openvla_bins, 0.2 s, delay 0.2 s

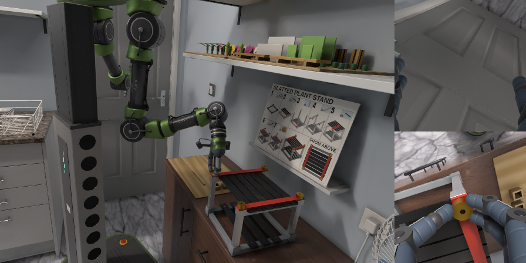R 69 160 996, -9 92 39, -14 -40 91, 14, tips 0 -16 144, 12 15 146, -12 17 146. L -497 -315 1948, -6 68 73, -76 45 -47, 126, tips 0 75 145, 12 -74 147, -12 -74 147. Base. Camera 1471, 8 -94 -32

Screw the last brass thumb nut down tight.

128 128 128 128 129 128 0 128 128 128 128 128 128 128 128 128 128 128 128 128 128 128 255 128 128 128 128 128 128 128 128 128 128 128 128
